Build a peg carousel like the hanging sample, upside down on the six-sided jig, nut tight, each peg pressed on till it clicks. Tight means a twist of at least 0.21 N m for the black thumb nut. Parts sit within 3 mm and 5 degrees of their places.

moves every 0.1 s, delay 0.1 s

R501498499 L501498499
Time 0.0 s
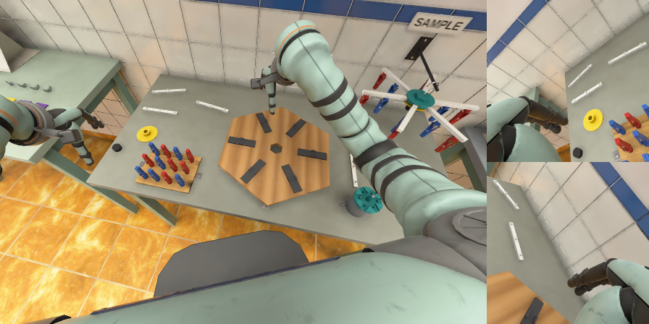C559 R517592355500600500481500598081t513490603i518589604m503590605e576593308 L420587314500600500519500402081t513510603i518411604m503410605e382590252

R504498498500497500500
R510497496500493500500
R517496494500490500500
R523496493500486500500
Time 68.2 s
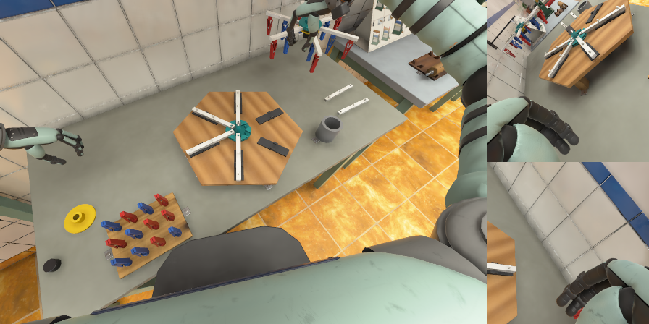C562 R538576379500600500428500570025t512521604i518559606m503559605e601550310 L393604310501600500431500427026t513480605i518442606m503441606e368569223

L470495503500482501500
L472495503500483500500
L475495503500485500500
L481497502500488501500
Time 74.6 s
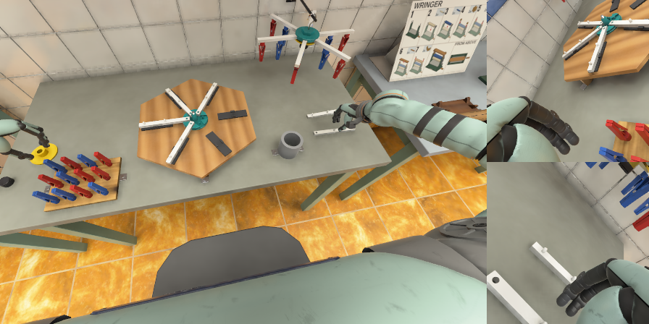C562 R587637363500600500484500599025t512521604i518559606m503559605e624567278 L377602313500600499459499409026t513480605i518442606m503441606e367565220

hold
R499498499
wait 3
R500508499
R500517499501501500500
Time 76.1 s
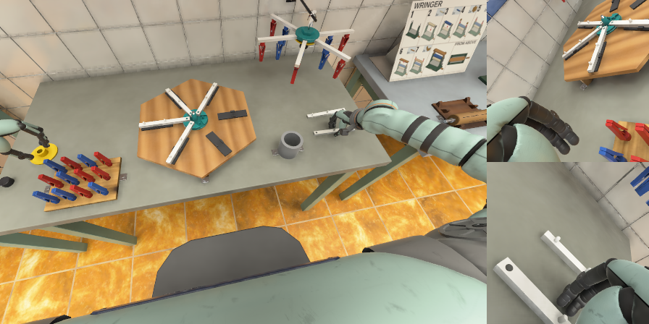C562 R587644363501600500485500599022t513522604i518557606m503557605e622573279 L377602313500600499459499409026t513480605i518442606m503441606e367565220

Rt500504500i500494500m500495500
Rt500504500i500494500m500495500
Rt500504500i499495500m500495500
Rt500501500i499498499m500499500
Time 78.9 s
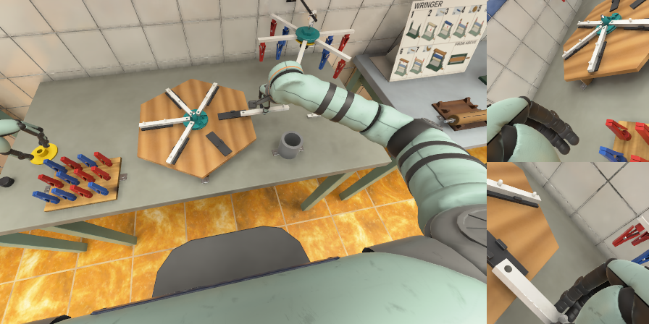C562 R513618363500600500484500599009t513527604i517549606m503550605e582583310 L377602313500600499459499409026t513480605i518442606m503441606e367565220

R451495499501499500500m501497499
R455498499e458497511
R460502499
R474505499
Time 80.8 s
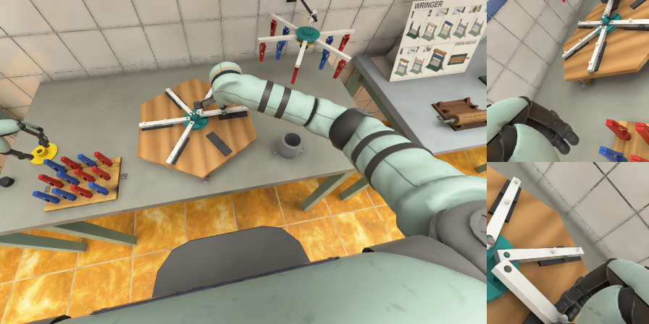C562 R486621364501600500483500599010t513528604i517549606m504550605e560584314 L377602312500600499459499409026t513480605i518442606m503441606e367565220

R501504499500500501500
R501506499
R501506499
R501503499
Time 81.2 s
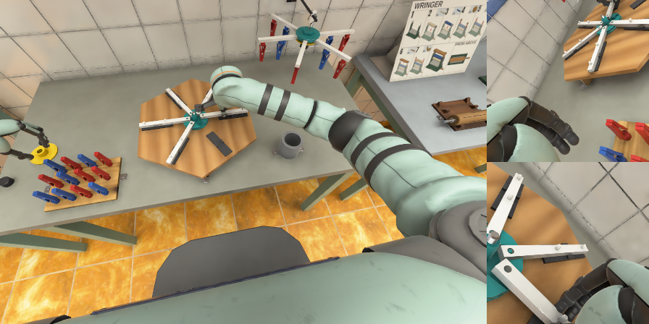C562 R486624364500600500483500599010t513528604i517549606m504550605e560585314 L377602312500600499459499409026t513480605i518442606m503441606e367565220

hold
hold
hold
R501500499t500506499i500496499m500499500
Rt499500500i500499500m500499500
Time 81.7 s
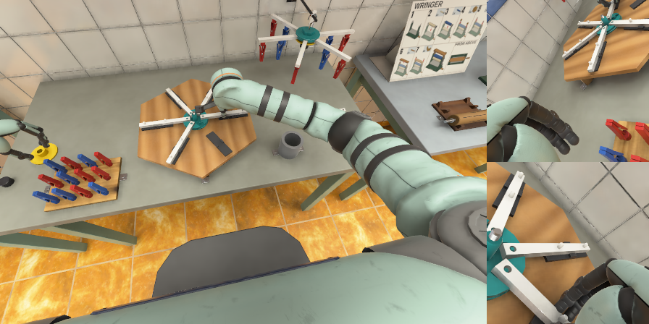C562 R486625364500600500483500599010t513527604i517549606m504550605e560585313 L377602312500600499459499409026t513480605i518442606m503441606e367565220

Rt500499500i500501500m500501500
Rt500499500i500502500m500502500
Rt500498500i500502500m500503500
Ri500502500
hold
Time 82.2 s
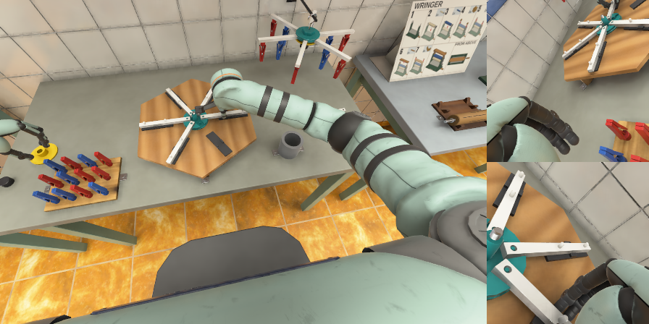C562 R486625364500600500483500599015t512525605i518552606m504553605e560585313 L377602312500600499459499409026t513480605i518442606m503441606e367565220

Rt501500500i500503500
hold
R502497499t500499500i500503500m500502500
R505489498t500496500i500505500m500505500
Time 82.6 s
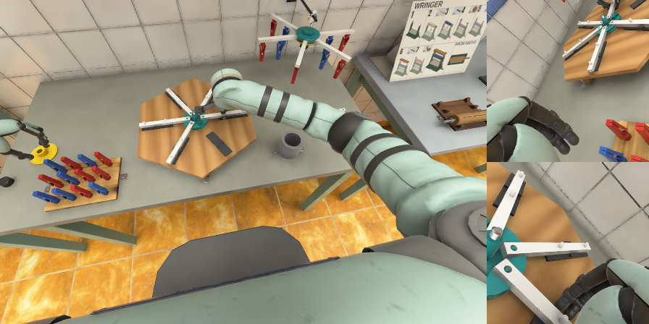C562 R486624364500600500483500599018t513524605i518555606m504554605e560585313 L377602312500600499459499409026t513480605i518442606m503441606e367565220

R511481496
R527481492
R543486488500499500500
R551492488
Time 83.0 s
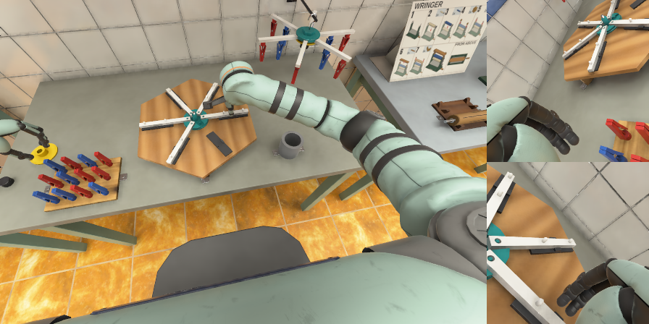C562 R497618360499600500482500598025t513521605i518559606m504559605e572584312 L377602312500600499459500409026t513480605i518442606m503441606e367565220

R554498489e550495487
R555501492499499499500e550493484
R555503496e547492480
R555505501500499500500
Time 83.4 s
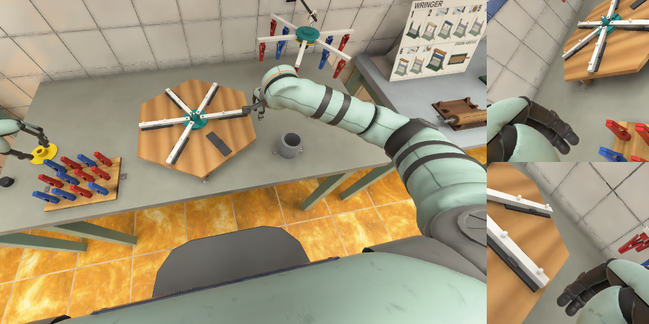C562 R520618357500600500481500598026t513521605i518559606m504559605e593582305 L377602312500600499459500409026t513480605i518442606m503441606e367565220

R554506505500499500500
R553508509
R552509513500499499500
R550510517
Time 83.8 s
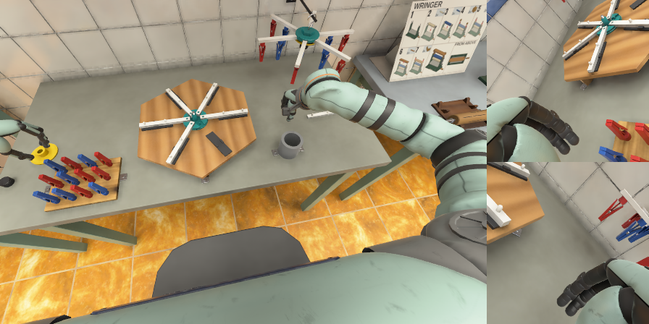C562 R543622362500600500479500598026t513521605i518559606m504559605e609577295 L377602313500600499459500409026t513480605i518442606m503441606e367565220

R548510521500499500500
R546511525
R545513527500499500500
R542515528
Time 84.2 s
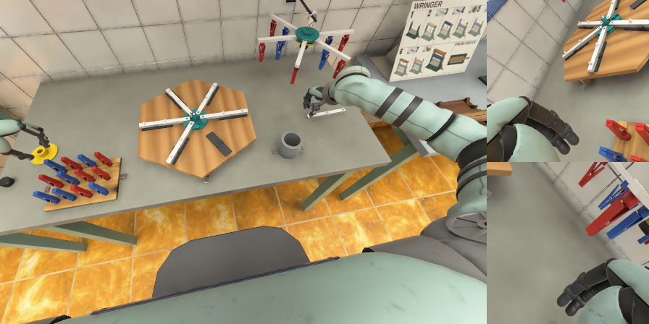C562 R564628373500600499477501597026t513521605i518559606m504559605e614574291 L377602313500600499459499409026t513480605i518442606m503441606e367565220

R539517528
R536518523501500500500
R531516516501499500500
R524509510
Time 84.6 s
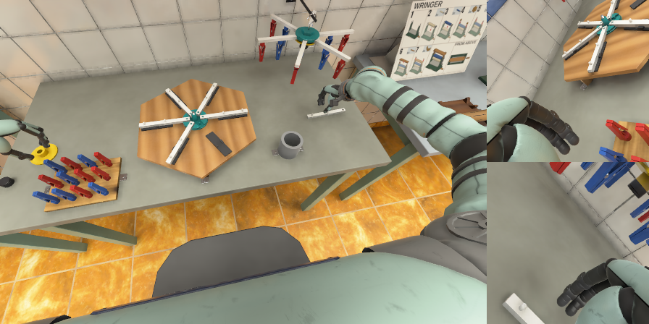C562 R580636383499600499476500597026t513521605i518559606m504559605e611576293 L377602313500600499459499409026t513480605i518442606m503441606e367565220

R517502504
R509499501
hold
hold
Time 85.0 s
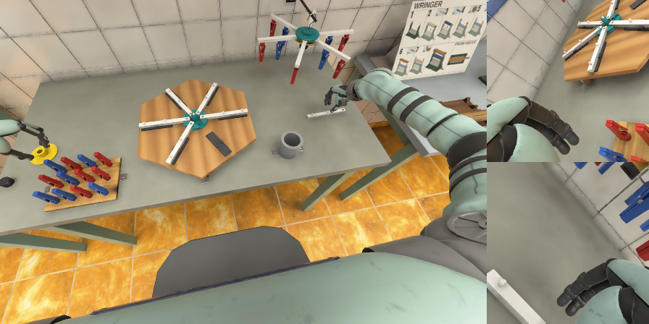C562 R585637385500600500476500597026t513521605i518559606m504559605e611576293 L377602313500600499459499409026t513480605i518442606m503441606e367565220

hold
hold
hold
R499499498
hold
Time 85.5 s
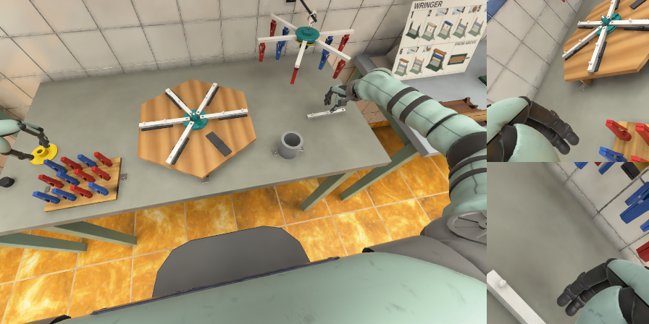C562 R584637384500600500476500597026t513521605i518559606m504559605e611576293 L377602313500600499459499409026t513480605i518442606m503441606e367565220

hold
hold
R500507500
R499515500
R500516499
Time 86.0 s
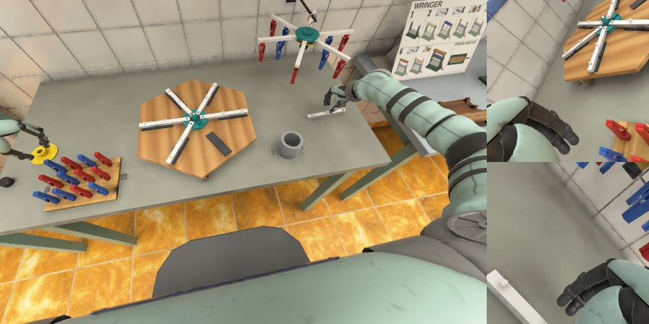C562 R584640385500600500476500597026t513521605i518559606m504559605e609578294 L377602313500600499459499409026t513480605i518442606m503441606e367565220

R500513499
R500507499
hold
hold
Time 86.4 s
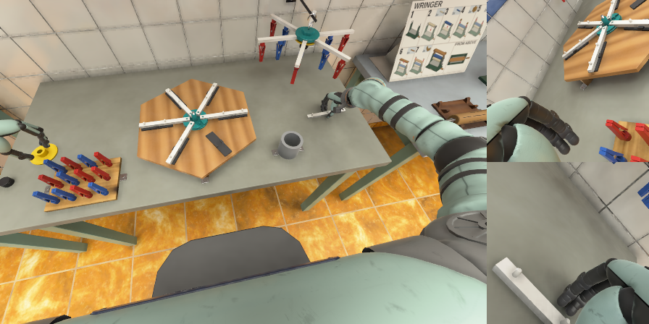C562 R584645385500600500476500597026t513521605i518559606m504559605e608580294 L377602313500600499459499409026t513480605i518442606m503441606e367565220

Rt500504500i500495500m500497500
Rt500506500i500493500m500495500
Rt500506500i500493500m500495500
Rt500505500i500492499m500495500
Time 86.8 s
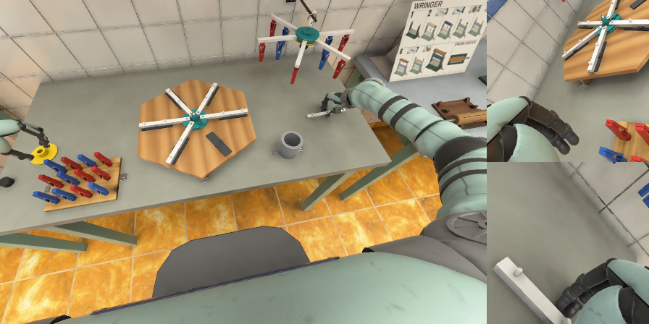C562 R584645385500600500476500597016t513525605i518553606m504555605e608580294 L377602313500600499459499409026t513480605i518442606m503441606e367565220

Rt500505500m500495500
Rt500501500i500498500m500495500
Rt500502499i500498499m500499499
Rt501507498i500495498m500499499
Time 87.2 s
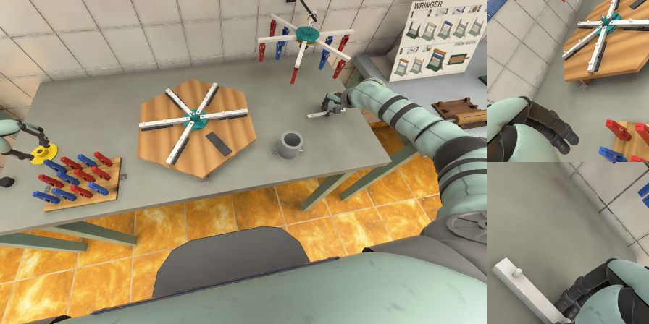C562 R584645385500600500476500597012t513526605i518550606m504550606e608580294 L377602313500600499459499409026t513480605i518442606m503441606e367565220

Rt501511497i500493498m500498499
Rt501513496i499492498m500497499
Rt501512496i499492497
Ri499491497m500496498
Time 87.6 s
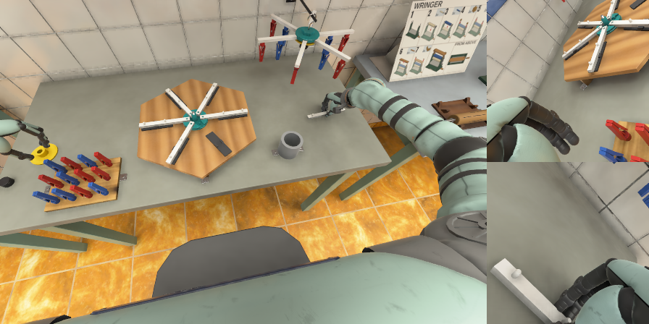C562 R584645385500600500476500597010t512528604i518550606m504551605e608580294 L377602313500600499459499409026t513480605i518442606m503441606e367565220

hold
hold
R493495495
R485489491
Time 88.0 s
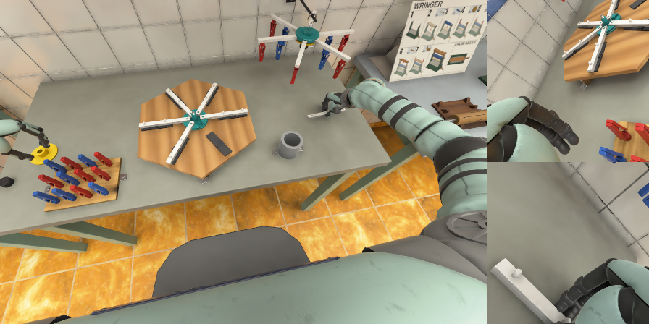C562 R583644384500600500476500597009t512528604i517549606m503551605e608580293 L377602313500600499459499409026t513480605i518442606m503441606e367565220

R481482490500495499500
R479476489500488499500
R477474488500484500500
R475475488500482501500
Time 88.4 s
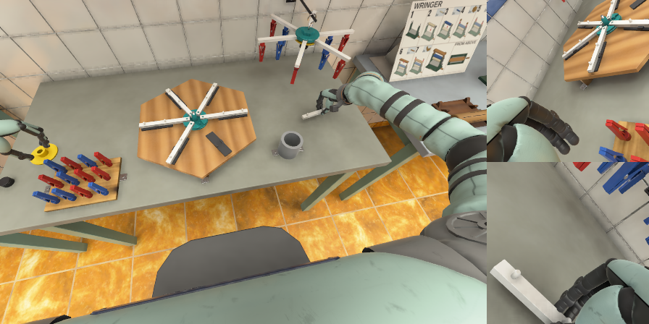C562 R573635379501600501462500593009t512528604i517549606m503550605e612576292 L377602313500600499459499409026t513480605i518442606m503441606e367565220

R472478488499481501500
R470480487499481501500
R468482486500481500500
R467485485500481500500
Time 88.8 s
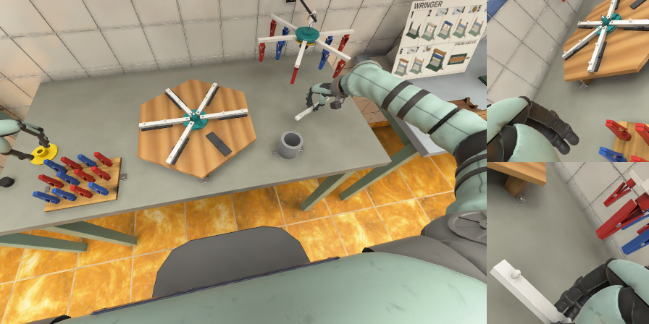C562 R560627374501600500438500578009t512528604i517549606m503550605e612573294 L377602313500600499459499409026t513480605i518442606m503441606e367565220

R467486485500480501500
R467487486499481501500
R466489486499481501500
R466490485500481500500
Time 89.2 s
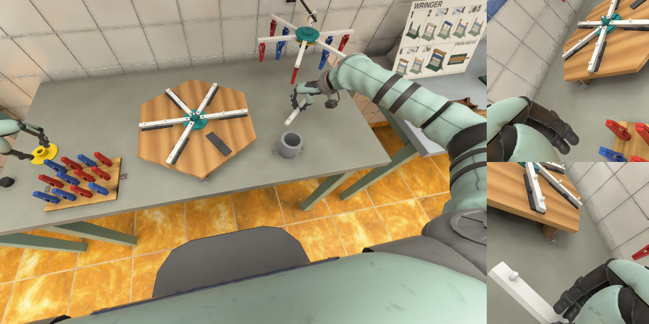C562 R545622368500600500418500557000t513535602i517544604m504548604e608573298 L377602313500600499459499409026t513480605i518442606m503441606e367565220

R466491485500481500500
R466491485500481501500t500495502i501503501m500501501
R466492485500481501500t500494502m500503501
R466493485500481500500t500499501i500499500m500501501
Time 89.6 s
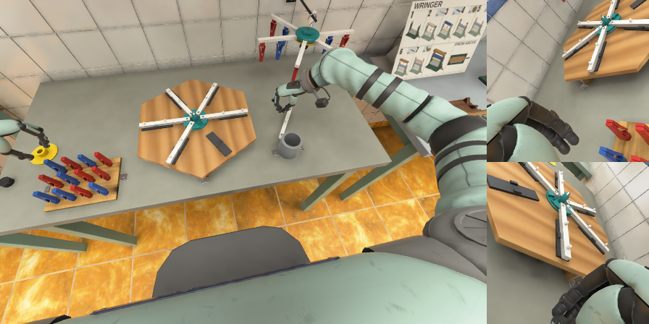C562 R530619361500600501405500530002t513532603i518546605m504548604e602574303 L377602313500600499459499409026t513480605i518442606m503441606e367565220

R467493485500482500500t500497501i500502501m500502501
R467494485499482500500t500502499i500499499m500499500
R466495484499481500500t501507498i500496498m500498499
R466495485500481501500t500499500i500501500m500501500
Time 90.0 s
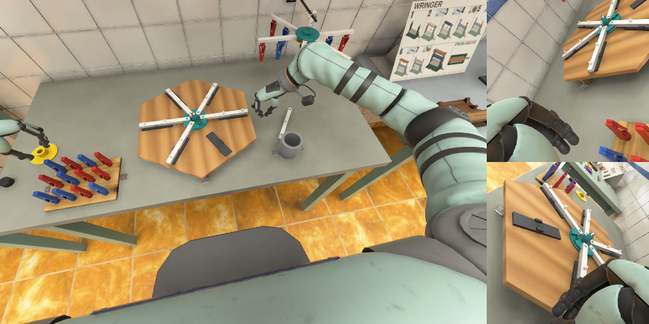C562 R514617355501600500400501501000t513533603i518544604m504548605e592575309 L377602313500600499459499409026t513480605i518442606m503441606e367565220

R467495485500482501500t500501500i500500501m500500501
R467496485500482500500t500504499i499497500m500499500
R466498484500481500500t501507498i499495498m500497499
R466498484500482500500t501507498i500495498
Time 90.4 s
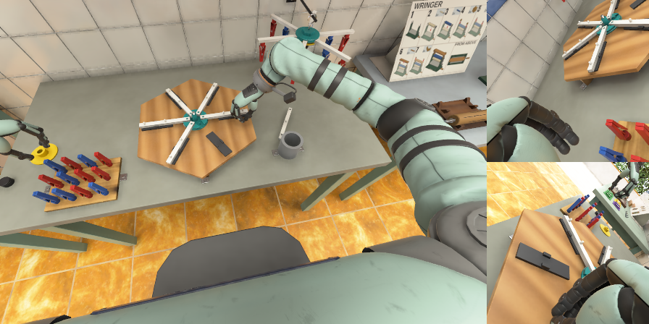C562 R499616348500600500404500472000t513535603i517544605m504548605e579576315 L377602313500600499459499409026t513480605i518442606m503441606e367565220

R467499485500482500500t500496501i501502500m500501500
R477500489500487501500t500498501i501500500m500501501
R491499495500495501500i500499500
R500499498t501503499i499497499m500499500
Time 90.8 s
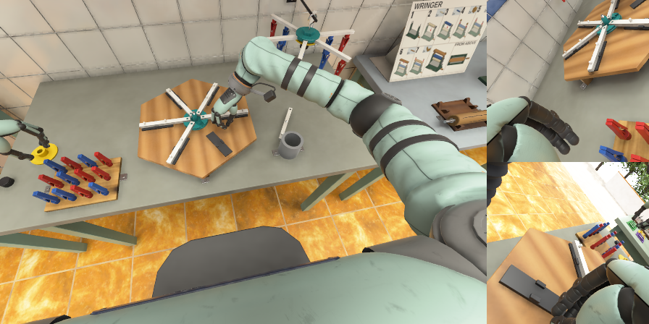C562 R489616344500600500411500455000t513534604i518544605m504548605e569576317 L377603312500600499459499409026t513480605i518442606m503441606e367565220

Rt501508497i499495498m500497499
R507499502500502500500t500492501i500509501m500505500
R517501508500507500500t500485501i500515501m500512500
R529504513500512500500
